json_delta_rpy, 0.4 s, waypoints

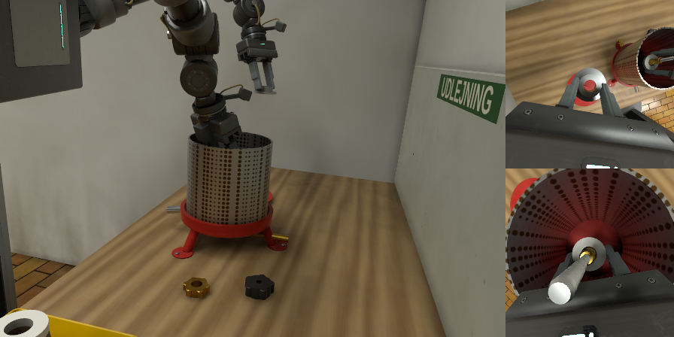R 534 -8 186, 28 27 -92, 69 -73 0, 56. L 605 238 343, 28 -27 -92, -69 -72 1, 39. Base. Camera 600 -858 426, -1 96 -28, 100 3 7

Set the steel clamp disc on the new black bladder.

{"right": {"position": {"x": 0.3, "y": 0.1, "z": -0.4}, "grip": 0.70}, "left": {"position": {"x": -0.1, "y": -0.2, "z": 0.6}, "grip": 0.00}, "base": {"forward": 0.1, "left": 0.0, "turn_left": 0.0}}
